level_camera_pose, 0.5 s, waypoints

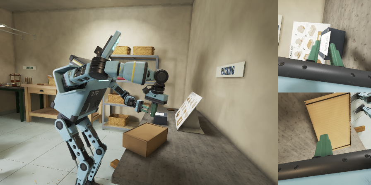R 84 199 688, -11 99 8, -79 -14 59, 0. L 87 294 1148, 74 18 -64, -16 98 9, 26. Base. Camera 391, 1 12 99, 100 -5 0
R521550422489599508421486559000 L522574537574518436484598509026 B500500500

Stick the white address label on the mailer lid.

L529579535575511435492599507026
